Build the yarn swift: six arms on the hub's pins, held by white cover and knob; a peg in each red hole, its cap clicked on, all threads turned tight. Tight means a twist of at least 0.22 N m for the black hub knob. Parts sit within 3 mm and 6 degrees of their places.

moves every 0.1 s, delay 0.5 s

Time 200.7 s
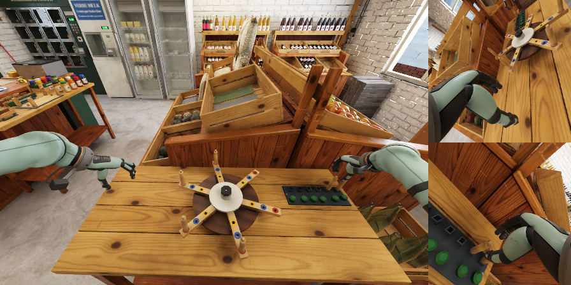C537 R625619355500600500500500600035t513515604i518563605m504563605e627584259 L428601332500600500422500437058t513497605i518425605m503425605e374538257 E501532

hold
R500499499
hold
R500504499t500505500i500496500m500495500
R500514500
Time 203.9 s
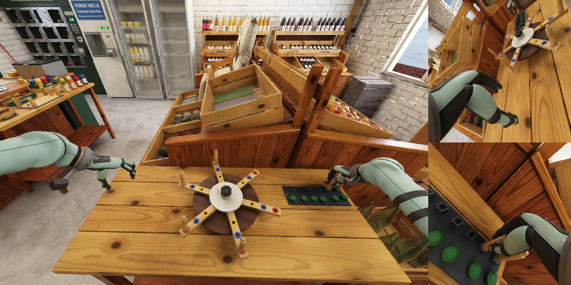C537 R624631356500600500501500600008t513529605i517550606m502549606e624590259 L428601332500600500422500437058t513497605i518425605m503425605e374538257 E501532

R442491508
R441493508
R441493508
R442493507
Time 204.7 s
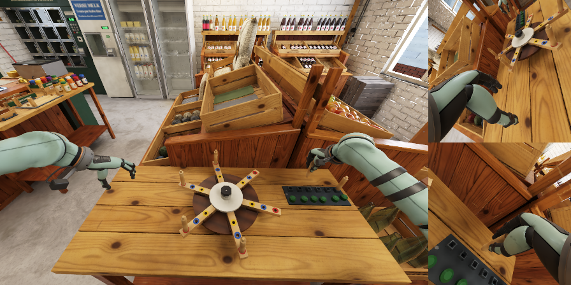C537 R587613361500600500501500600008t513529605i517550606m502549606e620586271 L428601331500600500422500437058t513497605i518425605m503425605e374538257 E501532

R449498506
R459502504
R475507502
R490510500
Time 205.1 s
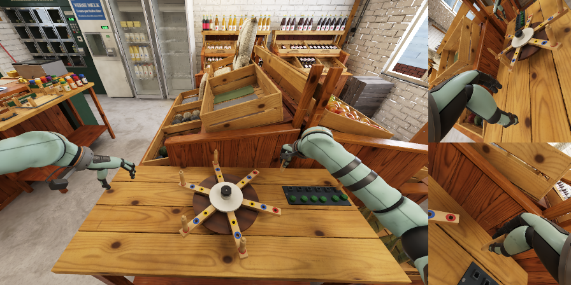C537 R562611365500600500501500600007t513529605i517550606m502549606e607588283 L428601331500600500422500437058t513497605i518425605m503425605e374538256 E501532

R498506499
hold
R502499499
hold
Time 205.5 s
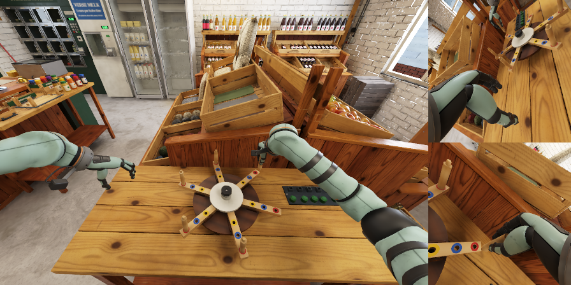C537 R547613366501600500501500600007t513529605i517550606m502549606e596589290 L428601331500600500422500437058t513497605i518425605m503425605e374538256 E501532

hold
hold
hold
R502499499
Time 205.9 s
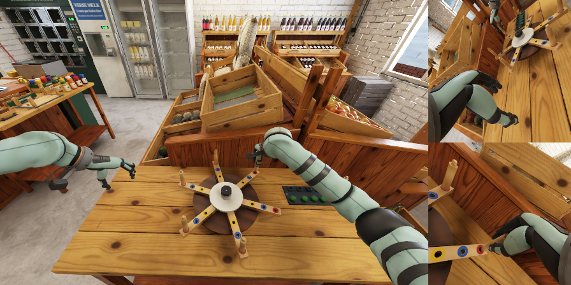C537 R546615367500600500500500600007t513529605i517550606m502549606e595590290 L428601331500600500422500437058t513497605i518425605m503425605e374538256 E501532

hold
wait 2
R500499498500500502500
R499499498500500504500
R500499499
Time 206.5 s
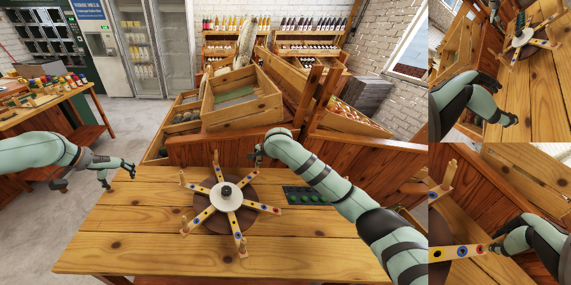C537 R546615367500600500500500600007t513529605i517550606m502549606e595590290 L428601331500600500422500437058t513497605i518425605m503425605e374538256 E501532

R501500499501500501500
hold
R501501499
R501502499
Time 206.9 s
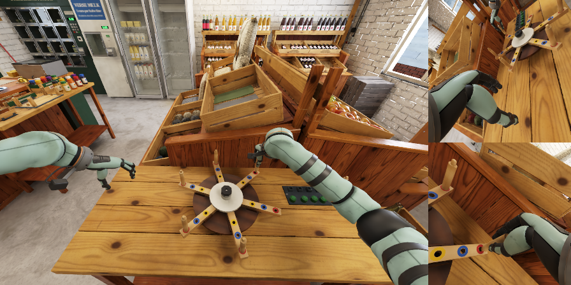C537 R546615366497600500500500600007t513529605i517550606m502549606e596591289 L428601331500600500422500437058t513497605i518425605m503425605e374538256 E501532

R501503499
R501503499
R501503499
hold
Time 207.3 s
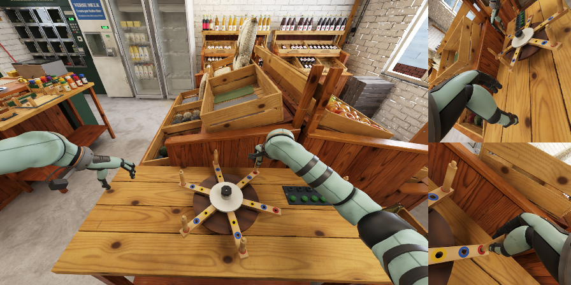C537 R546616367496600501500499600007t513529605i517550606m502549606e596591289 L428601331500600500422500437058t513497605i518425605m503425605e374538256 E501532

hold
hold
R501502499
R502506500
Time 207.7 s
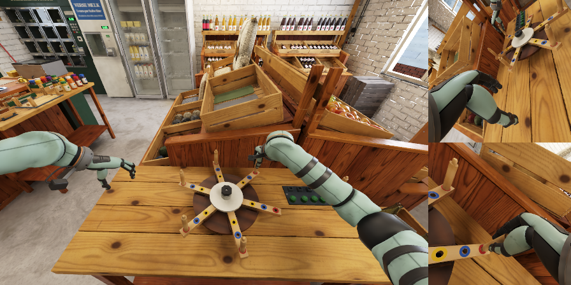C537 R546617367497600501500499600007t513529605i517550606m502549606e596592289 L428601331500600500422500437058t513497605i518425605m503425605e374538256 E501532

R502508500
R501508499
R501507499
R501505500
hold
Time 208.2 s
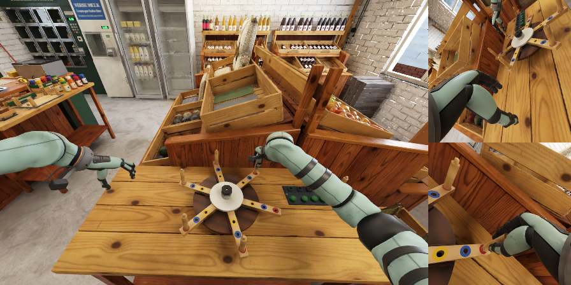C537 R546619367496600501500499600007t513529605i517550606m502549605e596593288 L428601331500600500422500437058t513497605i518425605m503425605e374538257 E501532

R501501499
hold
hold
R500499499t499502500i500496499m501500500
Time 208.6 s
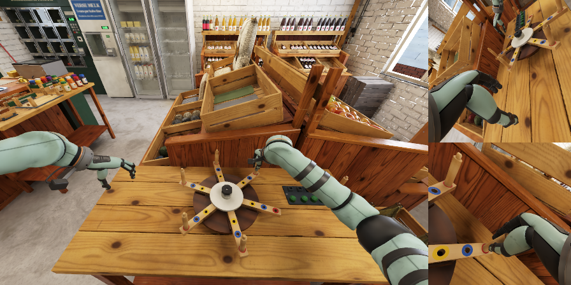C537 R546622367496600501500499600007t513529605i517550606m502549605e596594288 L428601331500600500422500437058t513497605i518425605m503425605e374538257 E501532

R500498498t500499500i500499500m500499500
R500497498i500501500m500501500
R500496498t500499500i500502500m500501500
R500496498t500499500i500503500m500502500
R500496498t500498500i500503500m500503500
Rt500492499i500507499m500508499
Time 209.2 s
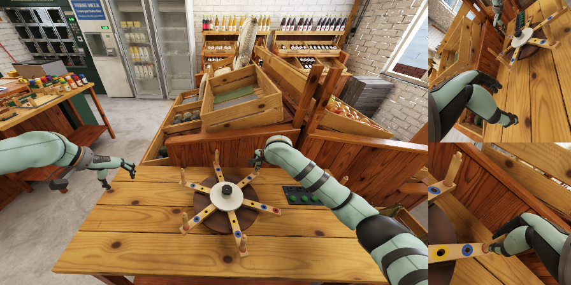C537 R546621367496600501501499600009t512528606i517550606m503550606e596594288 L428601331500600500422500437058t513497605i518425605m503425605e374538257 E501532

R501495499t500489499i500511499m501512499
R501487499t500490499
R501476499m501506500
R505463498t500498500i500502500
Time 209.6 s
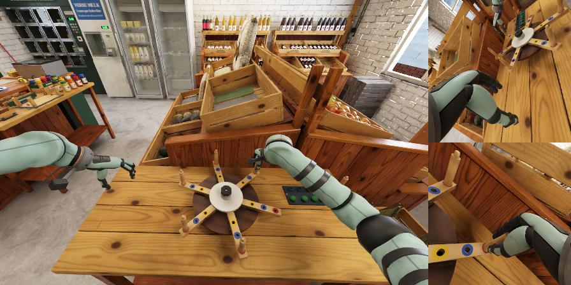C537 R546620367496600501500499600014t513526606i517553606m502552606e596593288 L428601331500600500422500437058t513497605i518425605m503425605e374538256 E501532

R514457497
R532471494
R550490492499500499500
R559501491
